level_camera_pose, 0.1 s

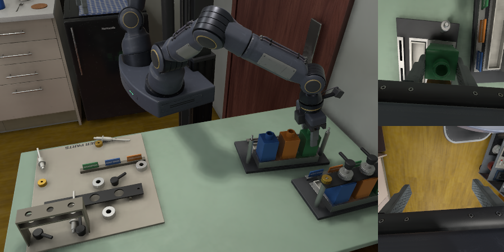R -461 470 1425, 0 100 0, 47 0 -88, 110. L 396 677 803, 21 98 3, 15 -1 -99, 50. Base. Camera 775, 0 62 78, 100 -1 0
R385617606500600500547500412110 L599669451521598503515499401050 B500500500

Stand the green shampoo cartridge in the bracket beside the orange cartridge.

L599669451521598503515499401061
